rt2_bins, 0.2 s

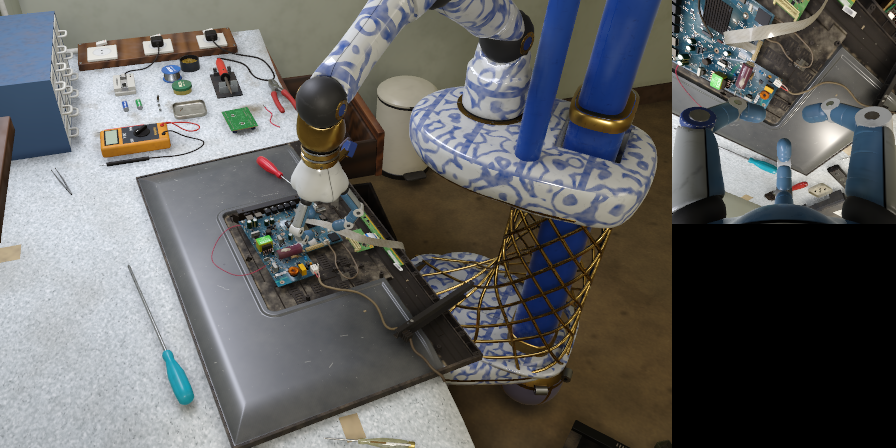R 190 573 915, 5 -4 -100, -82 56 -6, 45, tips 0 -30 133, 26 15 133, -26 15 133. Camera -225 1312 1634, 35 -68 -64, -88 -47 1

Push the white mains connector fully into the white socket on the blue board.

0 128 128 131 128 128 128 175 128 128 128 128 128 128 128 128 128
